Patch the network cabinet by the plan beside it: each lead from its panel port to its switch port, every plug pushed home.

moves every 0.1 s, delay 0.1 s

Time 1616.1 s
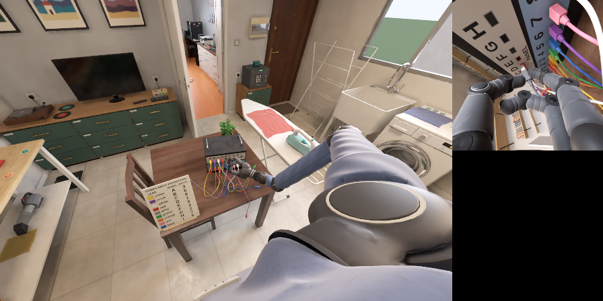C543 R501711439416511553480584450000t500485668i515509676m485475619e617603375

R500499506
R499498505
R499498503
R499498501
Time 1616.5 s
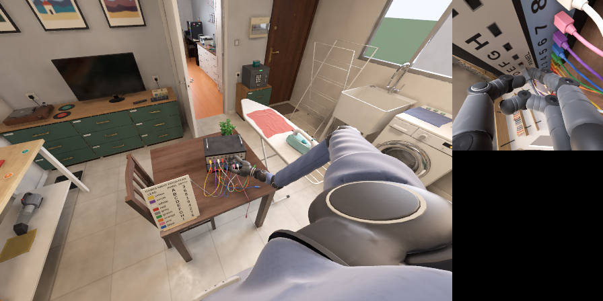C543 R501711441415511552480584450000t500485668i515509676m485475619e616603375

hold
hold
hold
R500498500
R499498501
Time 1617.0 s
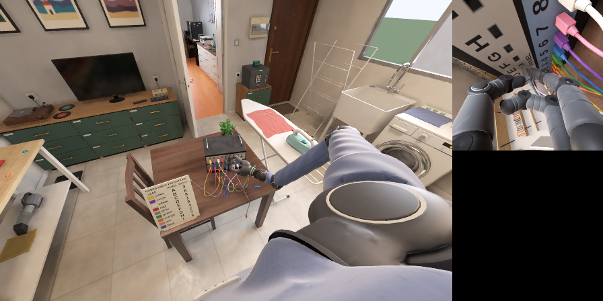C543 R501711442415511552480584450000t500485668i515509676m485475619e616603376

R499498501
R499498501
R500498501
R500498501
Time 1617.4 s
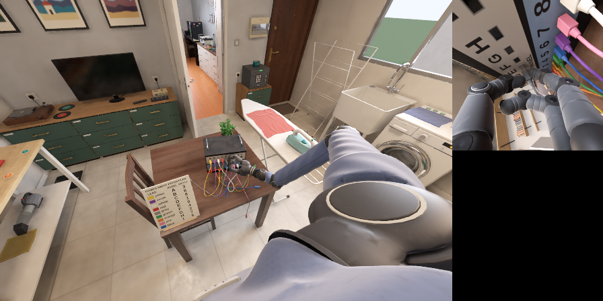C543 R500711443415511552480584450000t500485668i515509676m485475619e616603376

R499498501
hold
hold
hold
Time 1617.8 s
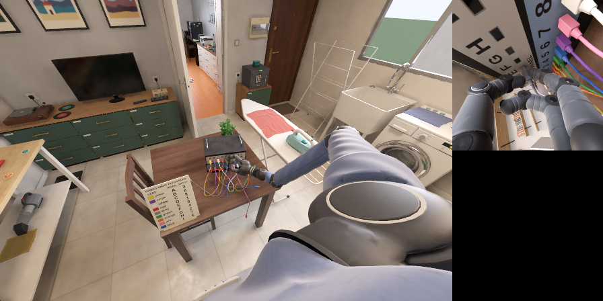C543 R500711443415511552480584450000t500485667i515510676m485475619e616604376

hold
R499498500500502498500
R498497500500503496500
R500497501499499497500
R501497502498495499500
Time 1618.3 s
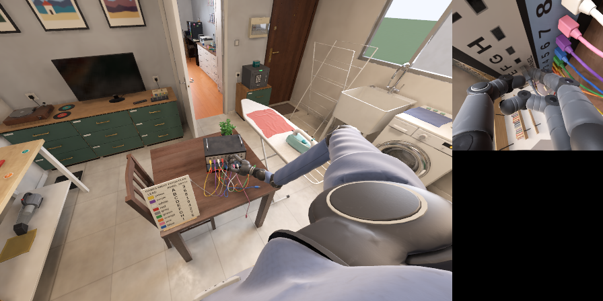C543 R500711443417514554482585450000t500485667i515510676m485475619e617602376

R501499502500495503500
R499500501502498507500
R497500499501503506500e488518500
R496498499499506502500
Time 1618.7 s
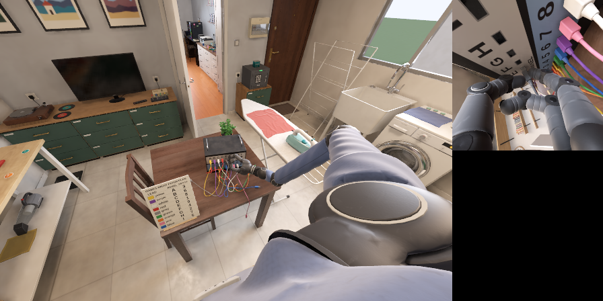C543 R501711444414509549479584449000t500485667i515510676m485475619e615605376

R497496500498504497500
R499496501498499494500
R500498501500496496500
R500499501502496500500
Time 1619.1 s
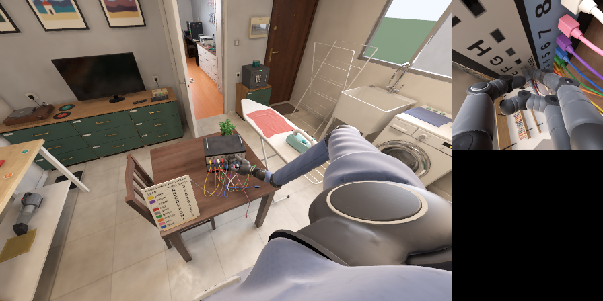C543 R500711444416513552481583448000t500485667i515510676m485475619e616601377

R498499501501499502500
R498499501500502501500
R498498500
hold
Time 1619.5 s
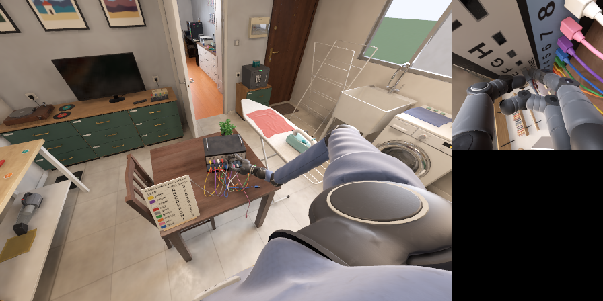C543 R500711444415512552480584449000t500485667i515510676m485475619e616603376

hold
hold
R499498500
hold
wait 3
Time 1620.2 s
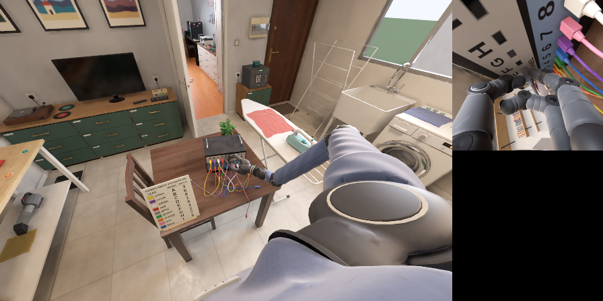C543 R500711445415512552480584449000t500485667i515510676m485475619e616603376

R499498499
hold
hold
Rt500484503i500510500
Rt500487501
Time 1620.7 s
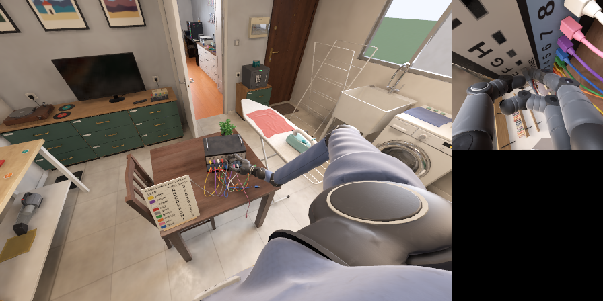C543 R500711444415512552480584449000t500484667i515510676m485475619e616603376

Rt500489499i500511501
Rt500494500i500508502
Rt500500501i500502502
Ri500499502
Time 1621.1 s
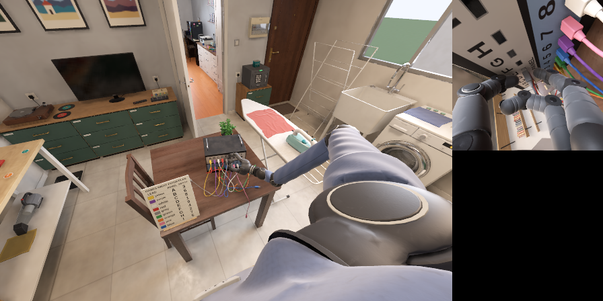C543 R500711444415512552480584449003t500472669i515521678m485475619e616603376

Rt500503501i500497501
hold
hold
R511497495498500501500
R521495492493501503500
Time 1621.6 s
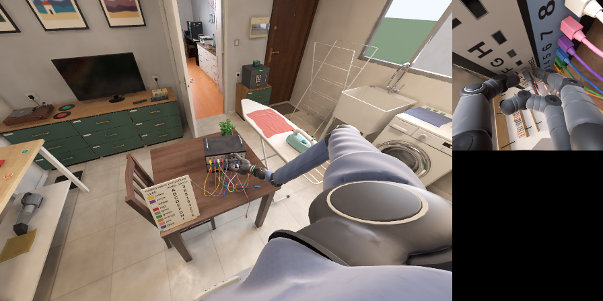C543 R502711444415512552480583448000t500474669i515519678m485475619e617602376

R522494490480505511500
R515494489466508518500e517492491
R510494489459510522500e516491492
R507492490458511523500e516489492
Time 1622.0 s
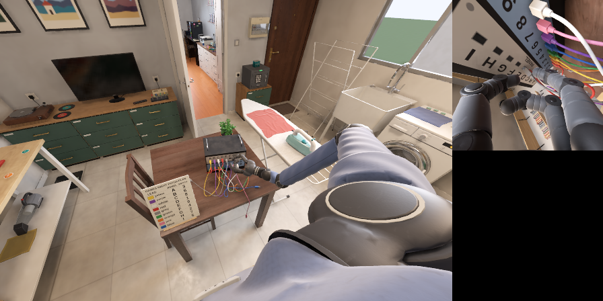C543 R509709441418516554458548423000t500474669i515519678m485475619e625598372

R505492487458511524500e516491491
R505492487458512524500e516491490
R504492486459513524500e514492491
R503491486459514525500e513492492
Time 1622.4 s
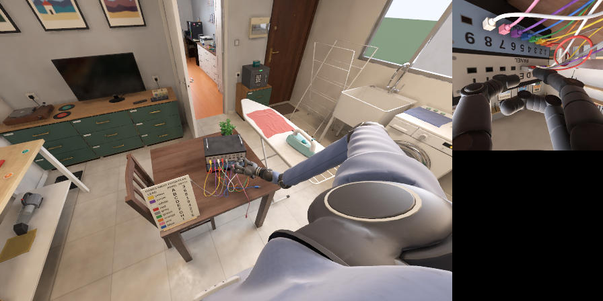C543 R511707436421523557439479424000t500474669i515519678m485475619e632593368

R501491486460514526500e512493492
R501493486460515526500e511492493
R500495486461516525500
R497498487462517526500
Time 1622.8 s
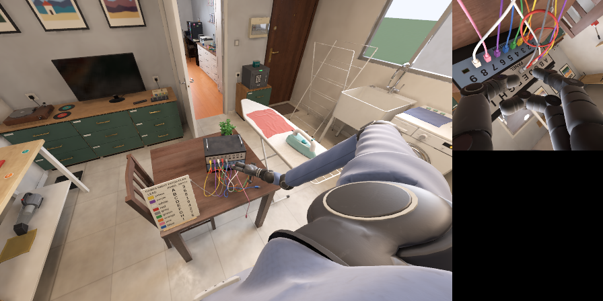C543 R512705430425528560445423468000t500474669i515519678m485475619e637590365

R494502490462517526500
R492507493462518527500
R491509497463519527500e495507502
R491510498464520527500e493509503
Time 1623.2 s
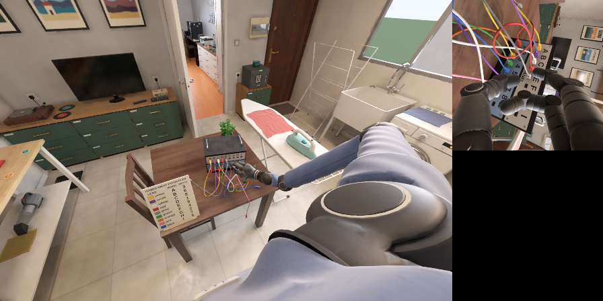C543 R509708428429534562480406529000t500474669i515519678m485475619e637592364

R491508501465521527500e494507503
R492509500465521527500
R491508500465522528500
R492508499468521526500
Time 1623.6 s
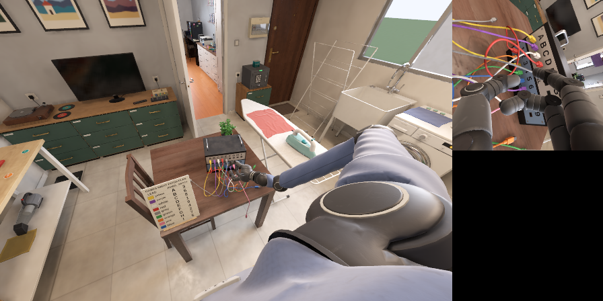C543 R506712429434540564529436571000t500474669i515519678m485475619e635596364

R495504499480513516500
R499501499492505506500
hold
hold
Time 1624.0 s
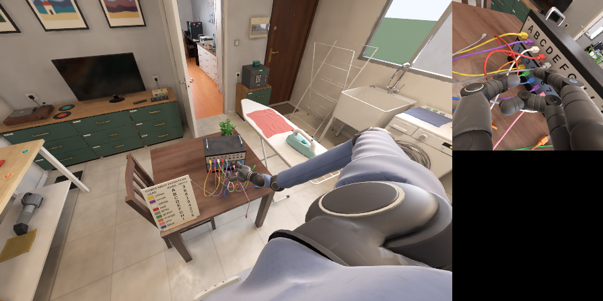C543 R505714429436542564547455576000t500474669i515519678m485475619e634597364

hold
Rt500496500i500511500m500505511
Rm500507513
Ri500512500m500507513
Ri500513500m500508512
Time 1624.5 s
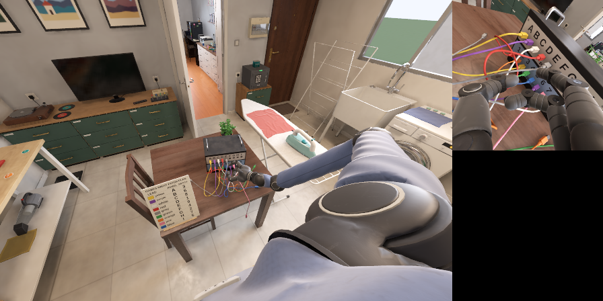C543 R505714429436542564546455576011t500471669i515529678m485480631e634597364

Ri500514500m500509512
Ri500514500m500510512
Ri500510500m500511511
Rm500512511
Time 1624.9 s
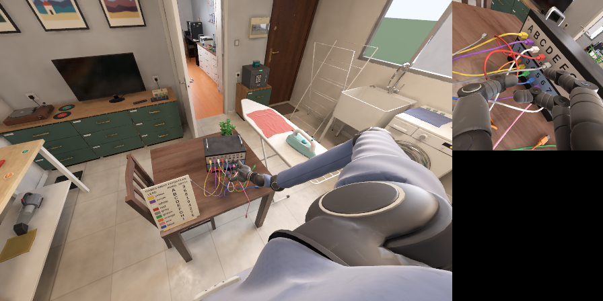C543 R505714429436542564546455576024t500470669i515544678m485491645e634597364

Rt500501500m500512511
Rt500501499m500513510
Rt500501499m500514509
Rt500501499m500515509
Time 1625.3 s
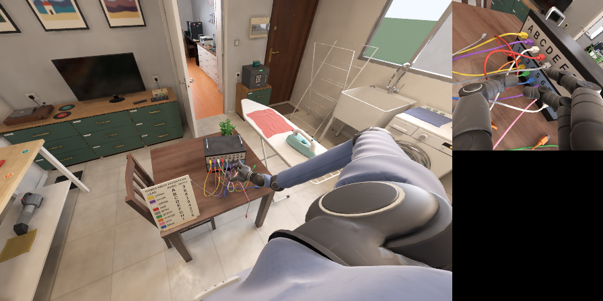C543 R505714429436542564546455576032t500471668i515546678m485506658e634597364

Rt500490500m500492501
Rt500501499m500507506
Rt500502500m500516507
Rt500502503m500516507
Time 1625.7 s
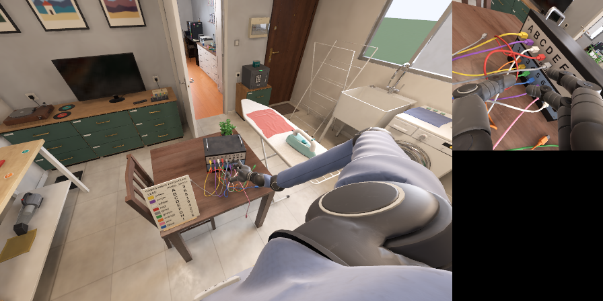C543 R505714429436542564546455576038t500470669i515546678m485515666e634597364

Rt500492507m500517506
Rm500515505
Rt500492505m500513504
Rm500510504
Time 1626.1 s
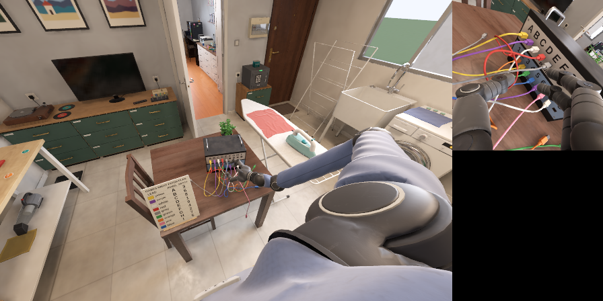C543 R505714429436542564546455576056t500462676i515546678m485534673e634597364

Rm500508503
Rm500507503
Rm500507503
Rm500505502
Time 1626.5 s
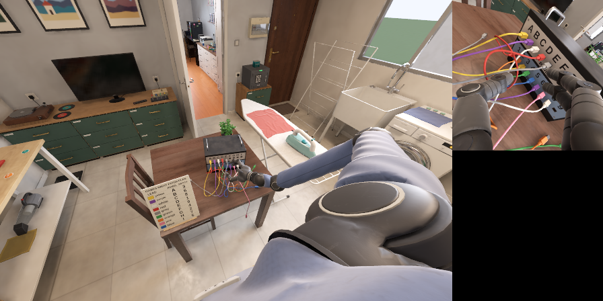C543 R505714429436542564546455576063t500460677i515546678m485544677e634597364

hold
Rt500512500
Rt500515501
Rt500516500
Rt500514499
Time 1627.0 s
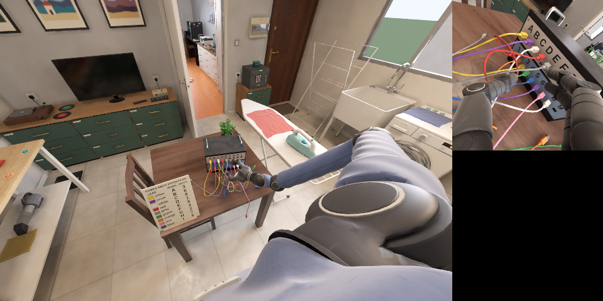C543 R505714429436542564546455576050t500473678i515546678m485546678e634597364

Rt500509499
hold
hold
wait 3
R488497502501500500500
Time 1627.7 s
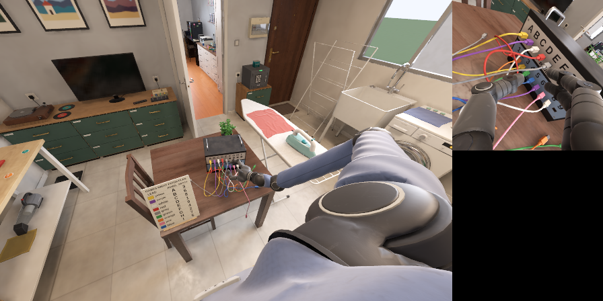C543 R505714429436542564546455576041t500482676i515546678m485546678e634597364

R478496504e487507509
R478499502501499500500
R486503499
R491506497
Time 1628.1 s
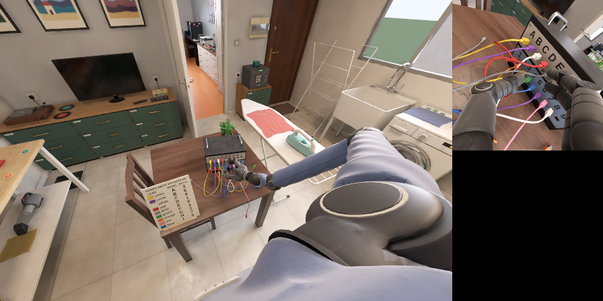C543 R498714430435541564546454576041t500482676i515546678m485546678e630600367

R491505497
R494503500
R497500503
R499498504
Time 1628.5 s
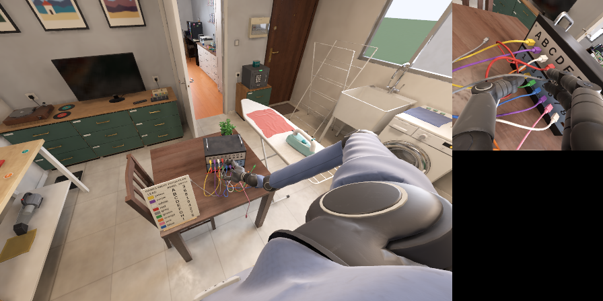C543 R495716430435541564546454576041t500482676i515546678m485546678e628603368

R499497504
R500498504
R500498503
R499498503i500503500m500502501
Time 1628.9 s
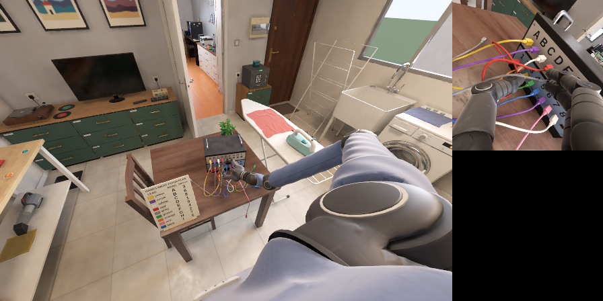C543 R495716432435541564546454576040t500482676i515544678m485545678e628602368

R499497504i500506500m500503501
R499497505i500509500m500505501
R499497506i500512500m500508501
R499498507i500516501m500511501
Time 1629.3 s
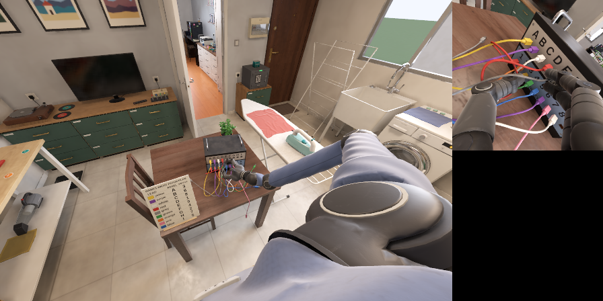C543 R495716433435541564546454576038t500482676i515543677m485543678e627603368

R500499508i500517501m500514501
R500498508
R500497508
R499496508i500504501m500501499
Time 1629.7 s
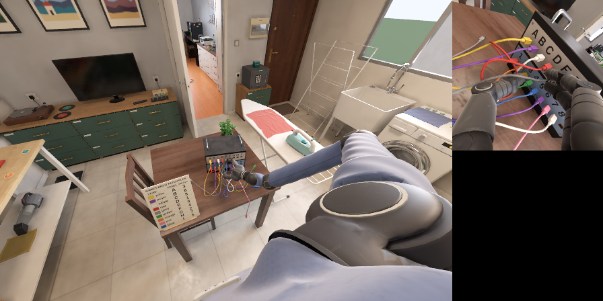C543 R495716434435541564546453576040t500482676i515543677m485547678e627603369

R498496508i500508502m500495499
R497496506
R496498504i500514502
R495499504i500519501m500496500
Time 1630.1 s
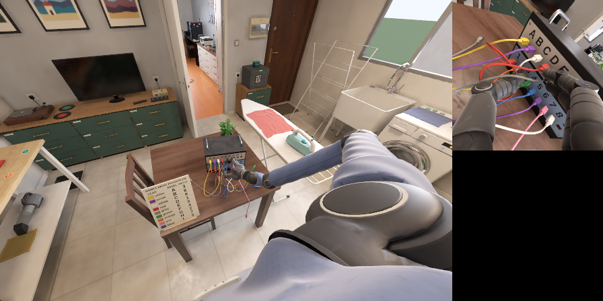C543 R495715435435541565546453575038t500482676i515537676m485548678e627602368

R495500504m500495500
R496501504m500493500
R498501504i500519501m500492501
R498500504m500490501
